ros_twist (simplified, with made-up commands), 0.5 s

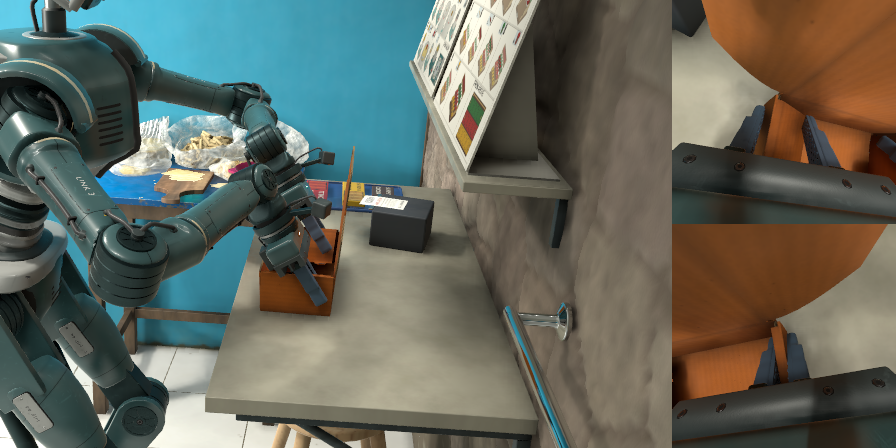R 488 -189 36, 54 -5 -84, -7 -100 1, 9. L 499 5 49, 56 -20 -80, -7 -98 19, 47. Base. Camera 443 -1379 603, 5 94 -35, 100 -3 7

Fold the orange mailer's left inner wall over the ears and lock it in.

right_twist: {linear: {x: 0.000, y: -0.001, z: 0.000}, angular: {x: 0.00, y: 0.00, z: -0.01}}
right_gripper: {position: 0.007}
left_twist: {linear: {x: 0.002, y: 0.020, z: -0.016}, angular: {x: 0.37, y: 0.02, z: 0.00}}
left_gripper: {position: 0.021}
cmd_vel: {linear: {x: 0.000, y: 0.000}, angular: {z: 0.000}}
